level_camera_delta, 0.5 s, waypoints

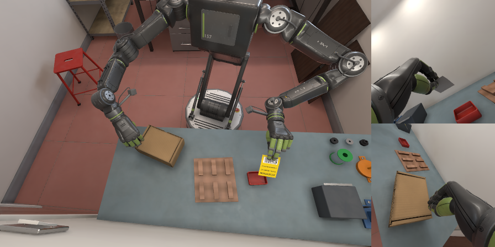R -252 685 288, 10 99 -5, 57 -10 -82, 0, tips 15 41 124, 21 51 126, 4 51 125, -13 51 121, -27 53 109. L 267 658 190, -16 50 -85, 8 87 49, 0, tips 15 -39 124, 24 -50 125, 6 -50 125, -10 -42 56, -22 -42 51. Base. Camera 813, -7 88 46, 100 8 0

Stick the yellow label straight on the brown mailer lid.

R500500500t501504499i500497499m500499499r500500500l500500500 L383495524500508500500t500491497i499504499m499506497r500500500l501500501 B500500500
